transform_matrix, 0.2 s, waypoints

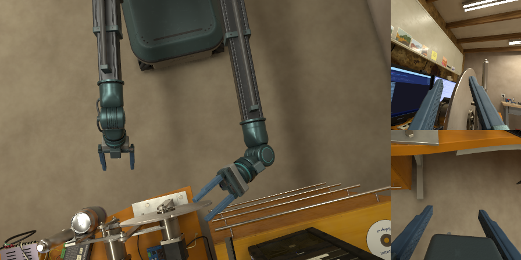R 793 -320 -9, 52 -22 -82, -19 -97 14, 80. L 962 -74 305, 38 -78 50, -93 -32 20, 44. Camera 878 -74 1207, -12 3 -99, 23 97 0
right matrix: 0.831 -0.195 0.521 0.793 -0.090 -0.971 -0.220 -0.320 0.549 0.136 -0.825 -0.009; gripper: 0.080
left matrix: -0.002 -0.926 0.377 0.962 0.536 -0.319 -0.782 -0.074 0.844 0.200 0.497 0.305; gripper: 0.044

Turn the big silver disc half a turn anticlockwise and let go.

right matrix: 0.832 -0.195 0.520 0.793 -0.090 -0.971 -0.220 -0.320 0.548 0.136 -0.825 -0.009
left matrix: -0.001 -0.926 0.378 0.963 0.570 -0.311 -0.761 -0.079 0.822 0.214 0.528 0.313
